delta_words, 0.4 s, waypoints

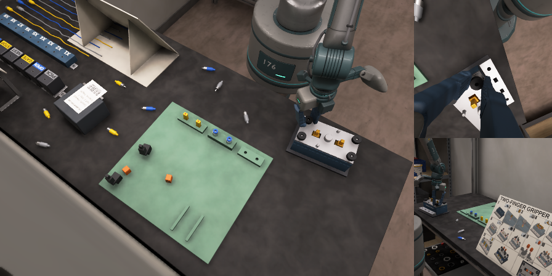R 306 725 470, 13 99 4, 96 -14 25, 24. Base. Camera 810, -1 87 49, 100 1 0

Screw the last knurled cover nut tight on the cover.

R left 1 down 1 near 12 cw 57 close 24
